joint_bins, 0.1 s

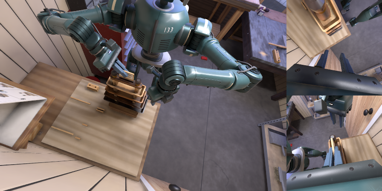R joints 91 47 -63 114 -63 72 -19, 391 -50 377, 2 71 -71, 100 -2 1, 4. L joints 108 34 -87 100 -73 99 -68, 431 116 314, 0 0 -100, -69 72 0, 38. Torso joints 466. Base. Camera 682 63 828, -44 -2 -90, -30 95 12

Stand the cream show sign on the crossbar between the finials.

127 128 128 129 127 127 128 0 128 128 128 128 128 128 128 87 128 128 128 128
